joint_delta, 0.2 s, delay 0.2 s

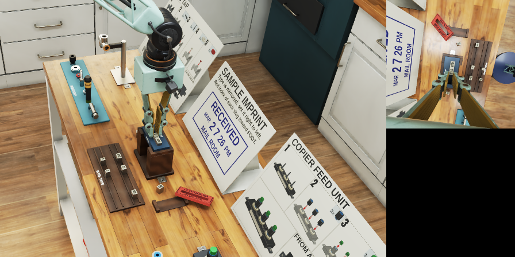R joints -1 42 90 0 49 90, 877 11 142, 0 1 -100, -100 -1 0, 13. Torso joints 156. Camera 436 -1068 1160, 35 67 -65, 92 -38 10

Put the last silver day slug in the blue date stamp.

R499499503497495503515
